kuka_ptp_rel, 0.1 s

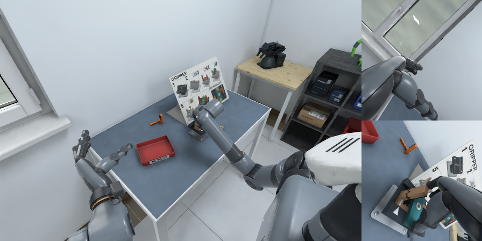R joints 17 20 13 109 -8 -92 -3, 544 -482 885, -7 -39 -92, 96 -28 5, 62, tips 16 -7 124, 28 98 125, 6 44 67, -13 40 59. L joints 29 25 7 125 -135 56 -97, 556 68 1204, 39 -92 -1, -91 -39 -14, 96, tips 17 13 122, 29 -106 123, 6 -107 125, -18 -107 121. Torso joints 554. Camera 198 255 1582, 42 -63 -65, -84 -55 0

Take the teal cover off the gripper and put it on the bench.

R: PTP_REL {A1 0.19, A2 0.09, A3 0.04, A4 -0.01, A5 0.05, A6 -0.19, A7 -0.06}
R: GRIP(47.3)
